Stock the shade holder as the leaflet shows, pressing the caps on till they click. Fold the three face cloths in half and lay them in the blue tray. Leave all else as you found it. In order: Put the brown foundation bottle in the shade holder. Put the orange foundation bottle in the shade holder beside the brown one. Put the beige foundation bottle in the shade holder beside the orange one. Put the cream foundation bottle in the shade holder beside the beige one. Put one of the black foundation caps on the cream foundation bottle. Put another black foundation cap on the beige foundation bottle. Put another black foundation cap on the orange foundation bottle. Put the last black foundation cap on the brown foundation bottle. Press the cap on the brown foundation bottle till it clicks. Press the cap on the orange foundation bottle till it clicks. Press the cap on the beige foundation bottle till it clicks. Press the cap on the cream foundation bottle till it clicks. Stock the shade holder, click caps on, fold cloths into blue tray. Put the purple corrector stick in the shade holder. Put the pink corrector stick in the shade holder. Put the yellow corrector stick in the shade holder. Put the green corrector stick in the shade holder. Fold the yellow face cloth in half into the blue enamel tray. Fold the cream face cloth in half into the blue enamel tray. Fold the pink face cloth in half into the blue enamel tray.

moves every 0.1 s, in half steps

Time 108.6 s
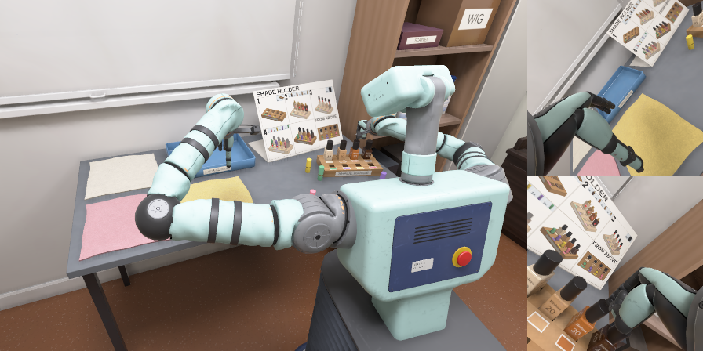C535 R604642529496594533490467594000t517537568i514540604m506537563e677624468 L478617443500600500525500403081t513510603i518411604m503411605e455601358

R503504497
R501506498
R501506498
R501508498
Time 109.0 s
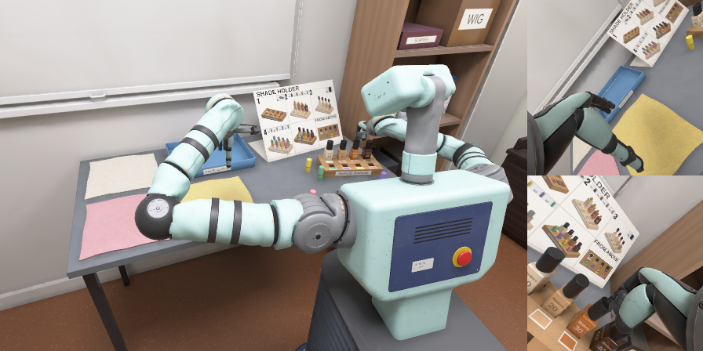C535 R604643529497595531490469594000t517537568i514540605m506537563e677624468 L478617443500600500525500403081t513510603i518411604m503411605e455601358

R501512498
R501514498
R503516500
Ri500499500
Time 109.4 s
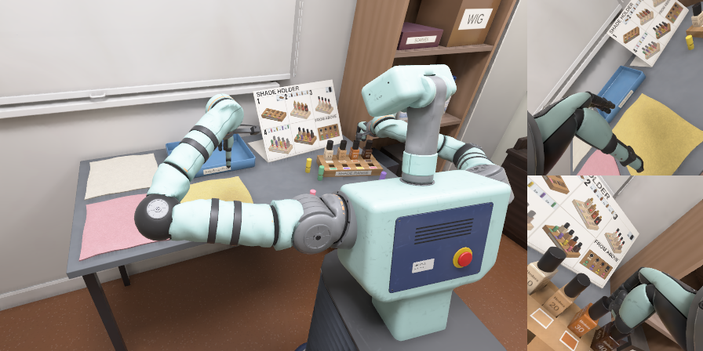C535 R604644529496595532490468594000t517537568i514541605m506537563e677625467 L478617443500600500525500403081t513510603i518411604m503411605e455601358

hold
hold
R502520501
R502522501
hold
